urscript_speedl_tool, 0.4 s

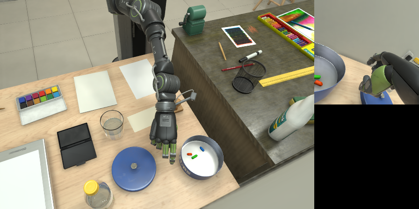R 85 603 234, 8 93 -37, -10 -36 -93, 28, tips 19 38 96, 25 96 107, 5 68 94, -12 47 55, -25 46 51. Camera 688, 6 82 56, 100 -8 0

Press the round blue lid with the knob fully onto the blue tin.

speedl(in_tool([-0.189, 0.020, 0.040, -0.03, -0.47, 0.24]), a=5)
rq_move(138)
set_thumb([0.000, 0.000, 0.000])
set_index([0.000, 0.010, -0.001])
set_middle([0.000, 0.037, 0.012])
set_ring([0.000, 0.000, 0.000])
set_little([0.000, 0.000, 0.000])
